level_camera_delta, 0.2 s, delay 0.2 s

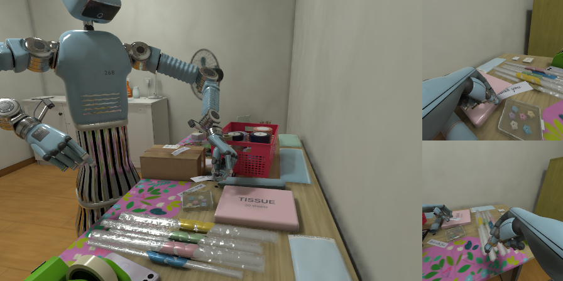R -354 262 678, 41 79 45, 74 -1 -67, 13, tips 17 63 127, 16 115 128, 7 70 82, -9 63 71, -21 60 63. L 15 368 789, -40 86 -31, -66 -3 75, 0, tips 18 -80 126, 18 -95 126, 7 -67 80, -10 -65 57, -22 -63 51. Camera 454, 0 29 96, 100 1 0

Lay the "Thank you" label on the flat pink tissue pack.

R500500500500500500499t500501500i500500500m500499500r500500500l501500500 L600506477514495485500t498492497i500505499m500501496r500500500l501501500
